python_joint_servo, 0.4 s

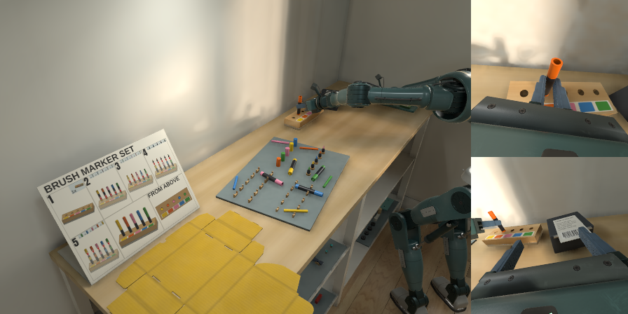R joints 78 -10 -113 43 -53 -14 -28, 661 209 109, 67 72 -18, 74 -68 0, 110. L joints 88 66 -114 84 10 -37 -80, 628 514 93, 83 36 -43, 39 -92 -1, 16. Torso joints 353. Base. Camera -837 1265 795, 82 -23 -53, -27 -96 0
right.servo_j([1.365, -0.178, -1.967, 0.753, -0.932, -0.239, -0.483])
right.gripper.move(0.110)
left.servo_j([1.528, 1.148, -1.989, 1.466, 0.174, -0.647, -1.395])
left.gripper.move(0.016)
torso.move(0.353)
base.move(0.000, 0.000, 0.000)

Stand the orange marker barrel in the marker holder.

right.servo_j([1.366, -0.177, -1.967, 0.755, -0.930, -0.240, -0.484])
left.servo_j([1.470, 1.124, -1.976, 1.431, 0.125, -0.642, -1.329])
left.gripper.move(0.000)
